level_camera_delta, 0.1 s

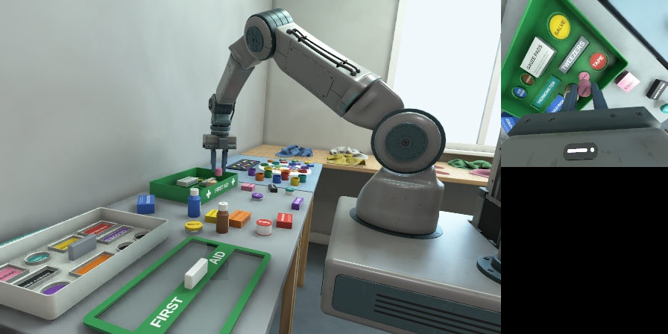R -101 218 989, 0 100 0, 92 0 40, 26. Base. Camera 1097, 1 20 98, 100 -6 0

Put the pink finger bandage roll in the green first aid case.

R500509500500500500499 B500500500
